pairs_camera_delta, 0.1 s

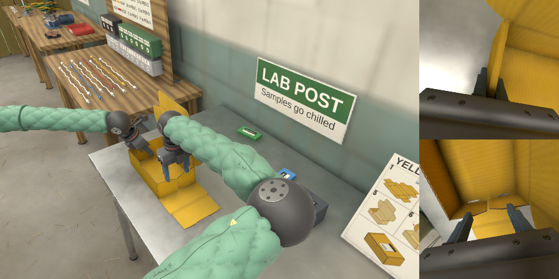R -116 121 1032, 1 81 59, 80 -36 47, 68. L -253 51 1227, 40 55 73, 59 46 -66, 10. Base. Camera 787, -1 -81 -59

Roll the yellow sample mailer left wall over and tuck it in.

R: position x=+0 y=+8 z=+5 rotation rx=-0.5 ry=-0.2 rz=+0.2 grip=+1 | L: position x=-2 y=+11 z=+12 rotation rx=+0.3 ry=-0.7 rz=+0.1 grip=-1 | base forward=+0 left=+0 turn_left=+0.0
